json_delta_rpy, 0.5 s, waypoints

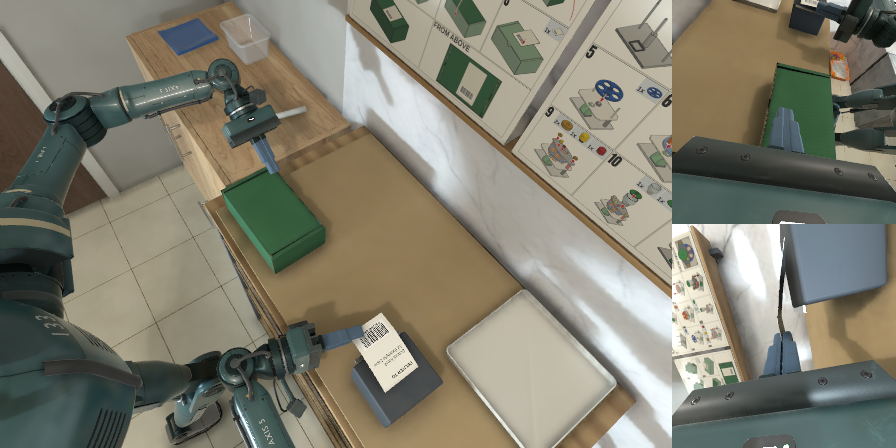R 497 -42 112, 99 -9 -7, -7 -1 -100, 0. L 483 350 142, 16 -77 -61, -98 -20 0, 0. Base. Camera 365 -211 815, 23 47 -85, 91 -41 2

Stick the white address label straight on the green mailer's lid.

{"right": {"position": {"x": -14.3, "y": 62.7, "z": 64.5}, "rotation": {"roll": 0.0, "pitch": 0.1, "yaw": 22.6}}, "left": {"position": {"x": -0.3, "y": -0.1, "z": -0.1}}, "base": {"forward": -0.2, "left": 0.0, "turn_left": 0.0}}
